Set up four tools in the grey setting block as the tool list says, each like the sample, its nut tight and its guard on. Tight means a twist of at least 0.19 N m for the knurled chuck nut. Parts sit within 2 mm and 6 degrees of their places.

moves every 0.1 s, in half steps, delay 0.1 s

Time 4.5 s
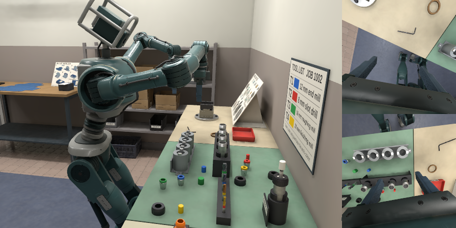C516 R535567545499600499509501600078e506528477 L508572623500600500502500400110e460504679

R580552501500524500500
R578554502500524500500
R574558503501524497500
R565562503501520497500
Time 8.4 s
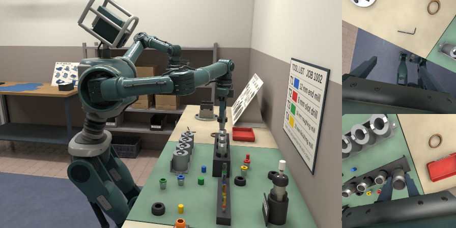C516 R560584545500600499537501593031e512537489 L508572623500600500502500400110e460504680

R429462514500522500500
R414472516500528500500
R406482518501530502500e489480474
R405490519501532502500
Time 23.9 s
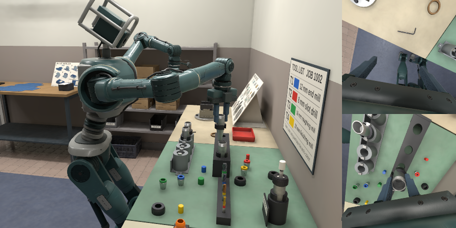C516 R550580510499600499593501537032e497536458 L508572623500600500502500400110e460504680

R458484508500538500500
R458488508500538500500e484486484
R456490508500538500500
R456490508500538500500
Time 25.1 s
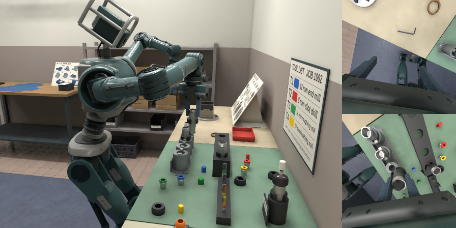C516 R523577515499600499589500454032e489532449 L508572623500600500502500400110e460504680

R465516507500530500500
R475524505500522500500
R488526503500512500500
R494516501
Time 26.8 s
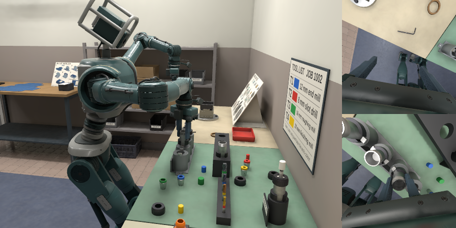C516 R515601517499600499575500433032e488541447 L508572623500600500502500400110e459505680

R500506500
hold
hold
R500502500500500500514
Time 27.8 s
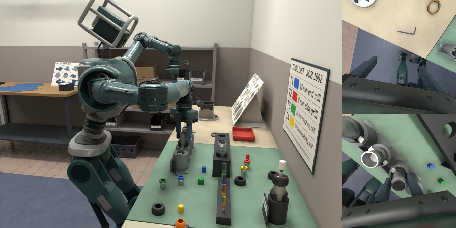C516 R515603517499600499575500433042e488542447 L508572623500600500502500400110e460505679

R500454500
R507444496
R516448488500500500507
R539456472e490478494
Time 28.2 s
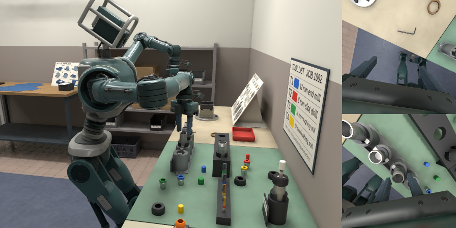C516 R516593516500600499575500433042e487539447 L508572623500600500502500400110e459505680

R561464454
R576474443
R583484439
R586494437
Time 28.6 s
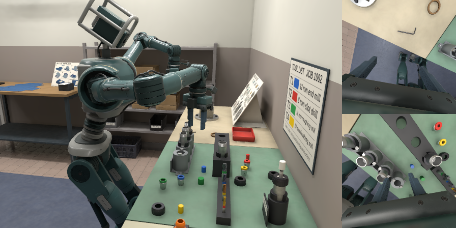C516 R530586506499600500574501433049e485536446 L508572623500600500502500400110e460504680

R584502438
R575514446499498498500
R562524456
R540532474
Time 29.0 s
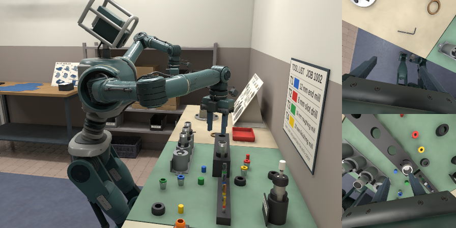C516 R546587493499600499575501434049e487537447 L508572623500600500502500400110e460504680

R519532489
R507522496
R502508499
hold
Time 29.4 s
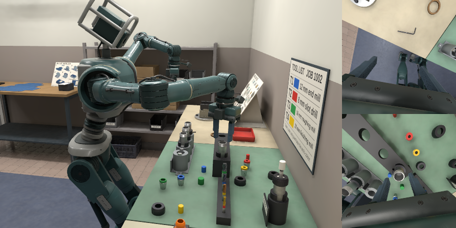C516 R550593491499600499575500434049e489540448 L508572623500600500502500400110e460505680

hold
R500514500
R500530500
R500538500
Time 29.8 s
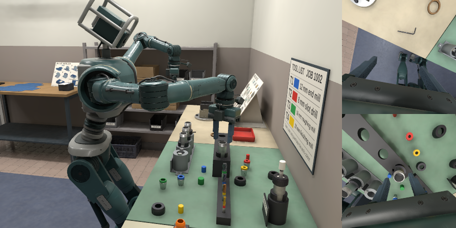C516 R550595491499600499575500434049e489540448 L508572623500600500502500400110e460504680

R500536500
R500528500
R500518500e500500500
R500508500
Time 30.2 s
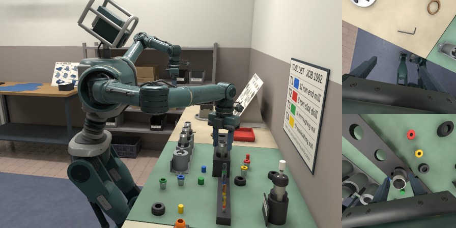C516 R550602491499600499575500434049e489543448 L508572623500600500502500400110e460504680

hold
hold
R500500500500500500460
R500500500500500500460
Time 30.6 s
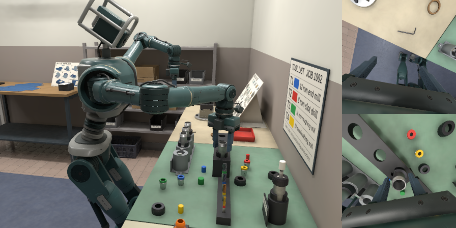C516 R550602491499600499575500434047e489543448 L508572623500600500502500400110e460504680

R500500500500500500460
R500500500500500500466
hold
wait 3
R500478500
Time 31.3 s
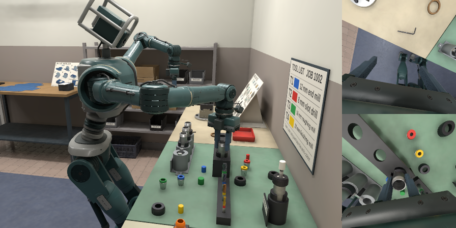C516 R550602491499600499575500434031e489543448 L508572623500600500502500400110e460504680

R500452500
R501424502
R498410501
R492420502
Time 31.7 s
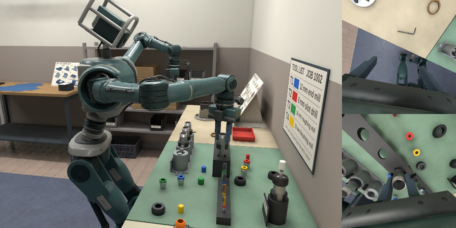C516 R550592491499600499575500434031e489540448 L508572623500600500502500400110e460504680

R481438504500502500500
R456454508500506500500
R431460513502510499500
R412470517500512500500e458488469
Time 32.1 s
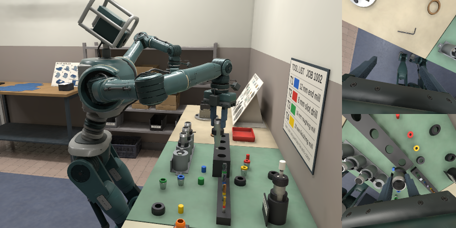C516 R544579492500600499573500432031e486535447 L508572623500600500502500400110e460504680

R406480518500512500500e457492470
R403492520501512502500e458498472
R405500519501512502500
R417510517500510500500
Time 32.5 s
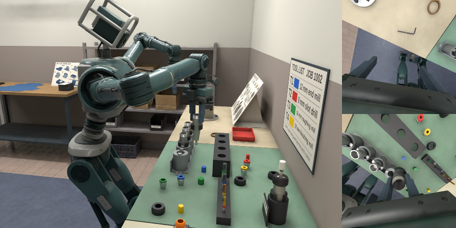C516 R523576496500600500566500425031e477534440 L508572623500600500502500400110e460505680

R434522514500508500500
R459530510499506503500
R481530504
R494516501
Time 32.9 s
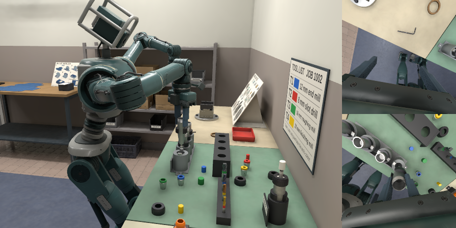C516 R511582499499600499562500422031e471536436 L508572623500600500502500400110e460504680

hold
hold
hold
R501516502500502500500
R501536502
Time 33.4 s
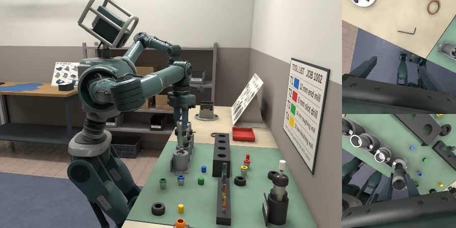C516 R511583499499600499562500422031e471537436 L508572623500600500502500400110e460504680

R501550502500502500500
R500554500
R500552500
R500542500
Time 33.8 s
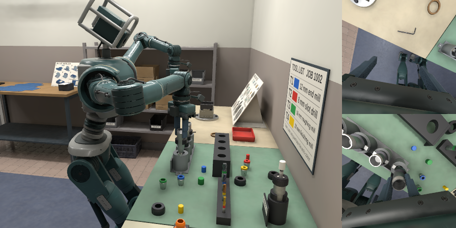C516 R511594499499600499561500421031e471541436 L508572623500600500502500400110e460504680

R500528500e500504500
R498516501e499502498
R500508500
R500506500
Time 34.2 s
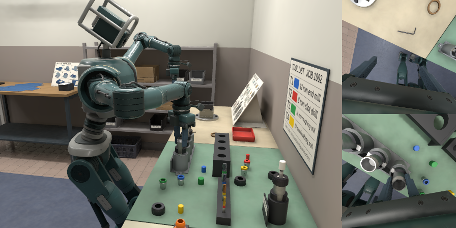C516 R511601499499600499561500421031e471543436 L508572623500600500502500400110e460504680

hold
hold
R500496500
hold
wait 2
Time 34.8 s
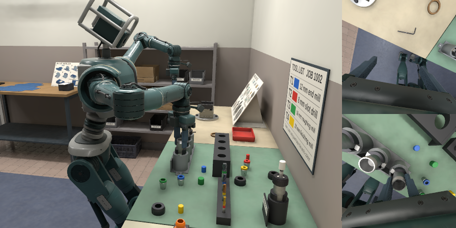C516 R511602499499600499561500421031e471543436 L508572623500600500502500400110e460504680

R500500500500500500514
R500500500500500500511
hold
hold
hold
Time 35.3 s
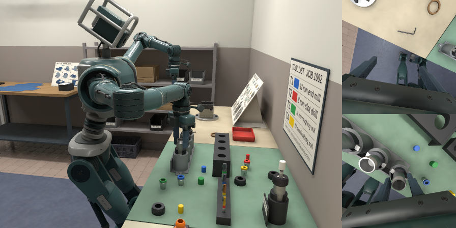C516 R511602499499600499561500421042e471543436 L508572623500600500502500400110e460504680

hold
R500478500
R500456500
R499450494
R497454483
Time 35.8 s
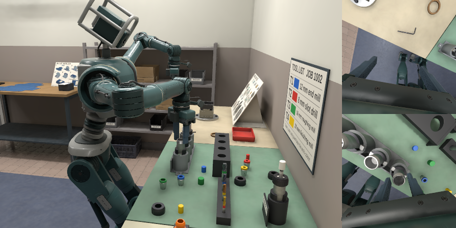C516 R511596499499600499561500421042e471542436 L508572623500600500502500400110e460504680

R497470460
R497490437
R498512418
R497530409500498500500
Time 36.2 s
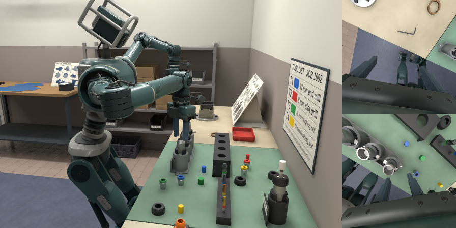C516 R511591488499600499561500421042e464541432 L508572623500600500502500400110e460504680

R497548416
R496562430
R498574450
R499580468
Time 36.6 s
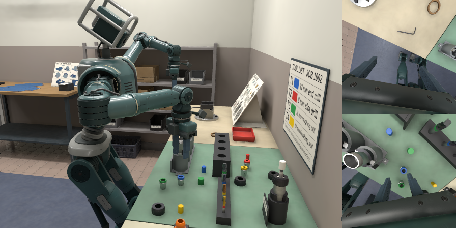C516 R510603471499600500562500422042e450546428 L508572623500600499502499400110e460504680

R500568484
R501548495
R502524499
hold
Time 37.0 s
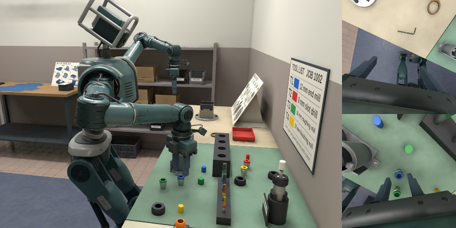C516 R510616468499600499562500422042e448547428 L508572623500600500502500400110e460504680

hold
hold
R500508500
R500518500
R501522502
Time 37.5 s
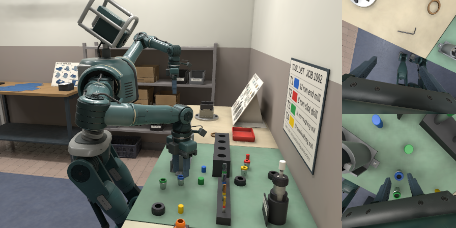C516 R510617468499600499562500422042e448548428 L508572623500600500502500400110e460504680

R501516502
R500508500
hold
hold
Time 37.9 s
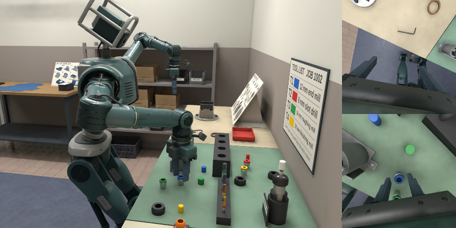C516 R510620468499600499562500422042e449548428 L508572623500600500502500400110e460504680

R500500500500500500460
R500500500500500500460
R500500500500500500462
hold
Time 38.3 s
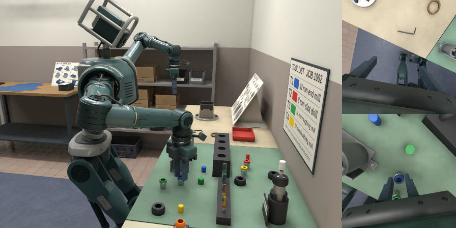C516 R510620468499600499562500422025e449548428 L508572623500600500502500400110e460504680

hold
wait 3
R501474502
R500444504
R499420510
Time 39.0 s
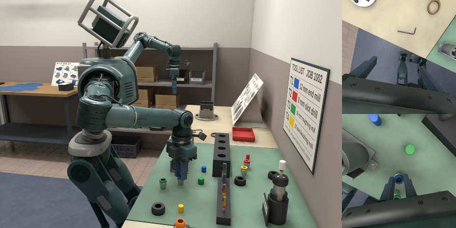C516 R510618468499600499562500422024e449548428 L508572623500600500502500400110e460504680

R501408518
R504408530
R505416544e535478507 Le500500500
R508426556
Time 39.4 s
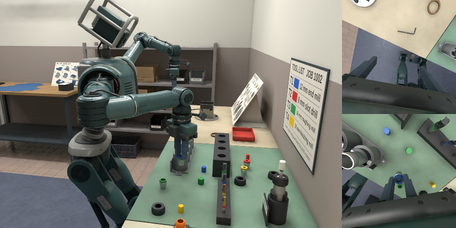C516 R510600472499600499562500422024e450546428 L508572623500600500502500400110e460504680

R510436568
R510448580
R512458591
R514468599
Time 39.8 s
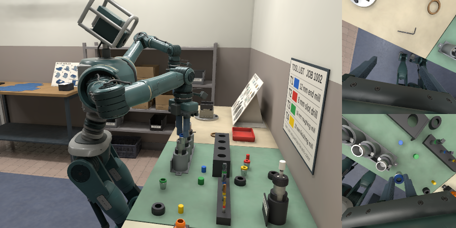C516 R512585487499600499562500422024e463540432 L508572623500600500502500400110e460504679

R516478605
R516486609e587470560
R514492610e583470569
R514496610e578474577
